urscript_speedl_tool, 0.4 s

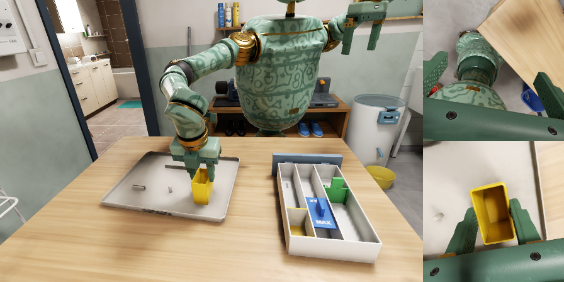R -47 350 491, 6 97 25, 97 0 -25, 40. L 445 91 743, 0 100 0, -89 0 -45, 110. Base. Camera 424, -3 45 89, 100 7 0

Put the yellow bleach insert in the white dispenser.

speedl(in_tool([0.017, 0.002, -0.074, -0.01, 0.00, 0.02]), a=5) # right
rq_move(184) # right
speedl(in_tool([0.000, 0.000, 0.000, 0.00, 0.00, 0.00]), a=5) # left
rq_move(0) # left
set_base([0.000, 0.000, 0.000])
